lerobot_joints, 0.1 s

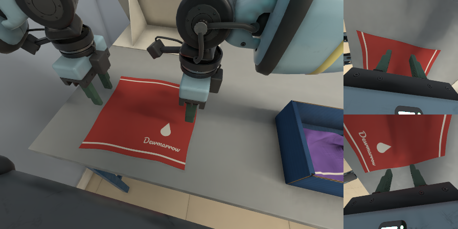R joints 139 10 -94 97 -78 87 -5, 462 27 62, 0 0 -100, 100 3 0, 46. L joints 139 58 -93 121 100 -92 -25, 455 257 65, 0 -1 -100, 100 3 0, 46. Torso joints 253. Base. Head 14 55. Camera 230 18 362, 56 14 -82, 24 -97 0
{"right_j1.pos": 138.9, "right_j2.pos": 9.5, "right_j3.pos": -93.7, "right_j4.pos": 97.1, "right_j5.pos": -78.0, "right_j6.pos": 87.0, "right_j7.pos": -4.8, "right_grip.pos": 42, "left_j1.pos": 138.9, "left_j2.pos": 57.8, "left_j3.pos": -93.4, "left_j4.pos": 120.5, "left_j5.pos": 99.7, "left_j6.pos": -92.4, "left_j7.pos": -25.3, "left_grip.pos": 42, "t1.pos": 253.5, "forward.pos": 0.0, "left.pos": 0.0, "turn_left.pos": 0.0, "pan.pos": 14.1, "tilt.pos": 55.1}

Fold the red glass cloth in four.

{"right_j1.pos": 138.2, "right_j2.pos": 9.0, "right_j3.pos": -94.2, "right_j4.pos": 96.9, "right_j5.pos": -78.8, "right_j6.pos": 86.3, "right_j7.pos": -4.5, "right_grip.pos": 42, "left_j1.pos": 137.8, "left_j2.pos": 57.7, "left_j3.pos": -93.7, "left_j4.pos": 120.6, "left_j5.pos": 98.5, "left_j6.pos": -91.6, "left_j7.pos": -25.1, "left_grip.pos": 42, "t1.pos": 253.5, "forward.pos": 0.0, "left.pos": -0.2, "turn_left.pos": 0.0, "pan.pos": 14.1, "tilt.pos": 55.1}
